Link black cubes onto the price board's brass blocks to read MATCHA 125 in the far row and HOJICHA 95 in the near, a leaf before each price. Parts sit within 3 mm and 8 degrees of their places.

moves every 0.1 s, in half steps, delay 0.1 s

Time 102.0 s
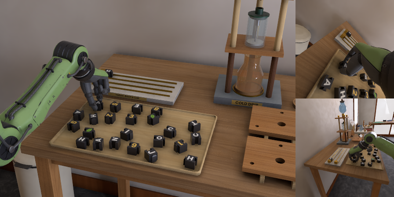C530 R461647498510599497534499594011t515528625i515564626m507544568r490541561e417623416

R505502496514544525500t501504499i501496499
R502502497511528515500t500502500i500498500
Rt500499500i500501500
Rt500498500i500502500
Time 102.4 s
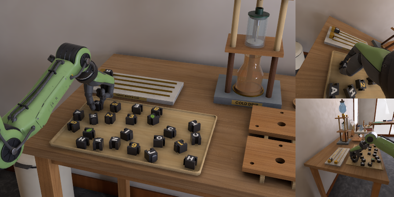C530 R462648498492599507562500579011t515527625i515564626m507543568r490541561e419624414

R500500500500500500500t500497500i500503500
Rt500496500i500504500
Rt500498500m500500502r500500501
Rt501500500r500499503
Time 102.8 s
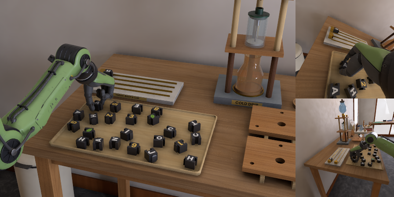C530 R462648498492599507562500578016t515524625i515567626m507543568r490541561e419624414

R499500502m500501503r500499504
R498498503496490495500t501500500i499501500m500500502
R494496505491478489500i500501500m500500502r500500502
R491496506491472486500m500500502
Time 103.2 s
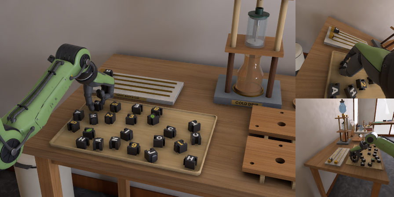C530 R461648498493600506560499580017t515524625i515569626m507544571r490540565e419624414

R491496506491470486500m500500502
R493498503494478488500m499500502
hold
Rm500500501
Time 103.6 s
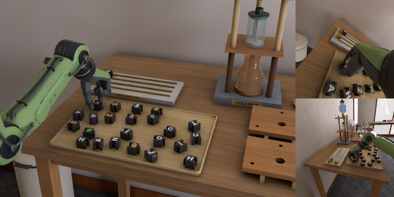C530 R460647499503600499543500590018t515524625i515570626m507543573r490540565e417623417

Rm500500501
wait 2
Rt500502500i500497500
R498498499t500506500i500494500
Ri500494500
Rt500505500i500493500
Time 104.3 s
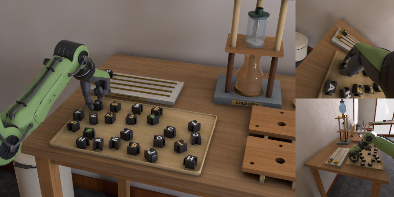C530 R460647499503600499543500590015t516526625i516568626m506543574r490540565e417623417

Rt500501499i500497499
Rt500506498i501492498m500500499
Rt501513496i502487496m500500497r500500497
Rt501517495i502484495
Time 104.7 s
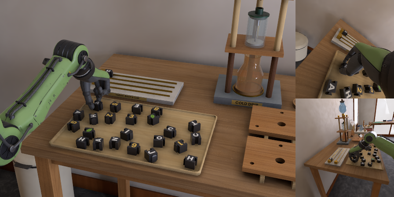C530 R460647499503600499543500590011t515528624i516564626m506543574r490540565e417623416

Ri502485495m500500497
R500486500i502485495m500500497r500500497
R499464502m500500497
R504450525500496500500m500500497r500500497
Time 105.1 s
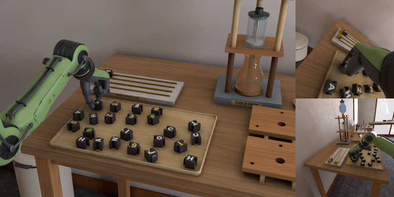C530 R460646499503600499543500590009t515529624i515563625m506544570r490540562e417623417

R512450555500492500500
R518464585500490500500m500500497r500501497
R521486604500490500500
R522496612500490500500
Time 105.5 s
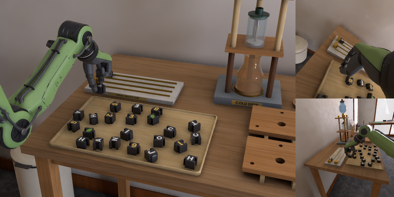C530 R462636509503600499538500592009t515529624i515563625m506544567r490540559e422618429

R523498615500490500500m500500497r500501498
R521500607501492498500
R518502595501494498500
R513506574501496498500m500501499r500501499
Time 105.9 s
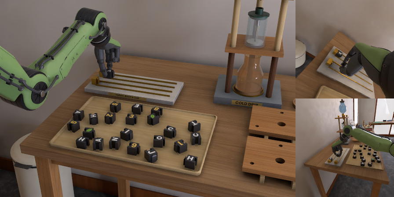C530 R467636533503600498532500595009t515529624i515563625m506544564r490542556e428604447

R510508557
R507508535501498498500
hold
hold
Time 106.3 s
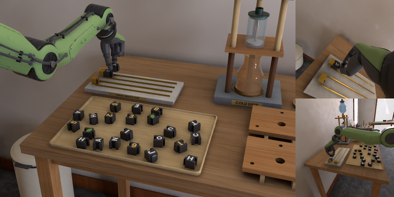C530 R470637546504600498530500596010t515529624i515563625m506545563r490543555e433593457

hold
hold
hold
R500504500
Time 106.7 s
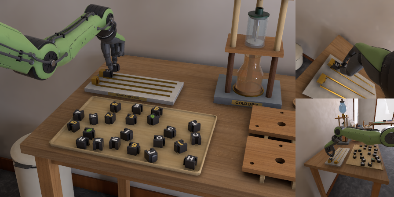C530 R470637546504600499529500596010t515529624i515563625m506545563r490543555e433593457

R500508500502502501500
R500512500
R500512500
R500510500
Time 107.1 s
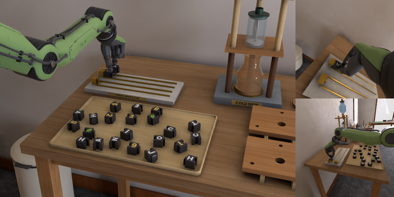C530 R470639546504600499530499595010t515529624i515563625m506545563r490543555e433593456

R500510500
R500510500
R500510500
R500510500
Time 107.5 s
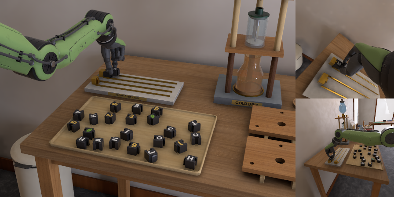C530 R470641546504600499530499595010t515529624i515563625m506545563r490543555e433593456

R499510502
R499508502
R499508502500500500500
R498510499t502511497i502489497
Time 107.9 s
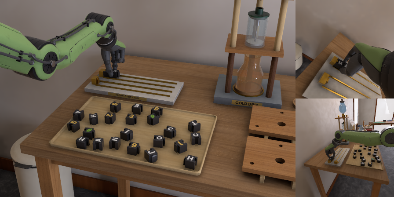C530 R469643547504600499530499595010t515529624i515563625m506545563r490543555e433593456

Rt500503499i500497499
Rt500499500i500501500
Rt500498500i500502500
Rt500497500i500503500
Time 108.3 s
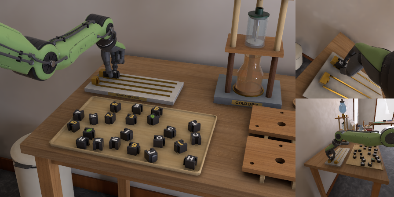C530 R469644546504600500530499595012t515528624i515564626m506545563r490543555e433593456

Rt500496500i500504500
hold
Rt500499500i500503500m500499505r500498505
Rm500498507r500499505
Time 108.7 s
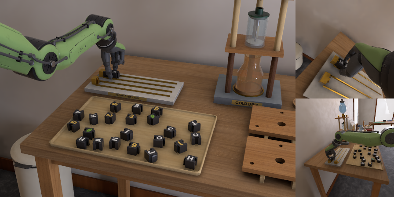C530 R469645546503600499530500595017t515524624i515568626m506545563r490543555e433593456

Rm500499509r500499505
Rm500500506r500499506
Rt500499501m500501504
Rr500499504
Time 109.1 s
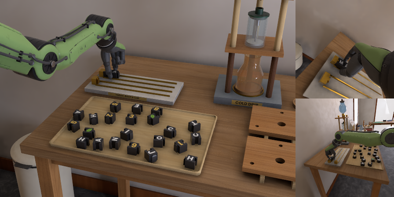C530 R469645546504600499530500595017t515524624i515570626m506543572r490541563e433593456

R500494500m500500502
R501474498
R507458490t500496500i499504500
R529458464500506497500t500495500i499505500r500500501
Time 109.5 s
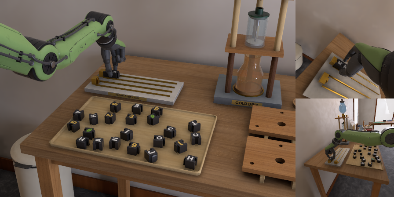C530 R470641546504600499530499595018t515523625i515570626m506543574r490540565e433593456

R551470433498512496500
R564486415496516495500i500502500
R570496410496520495500
R571500409496522495500
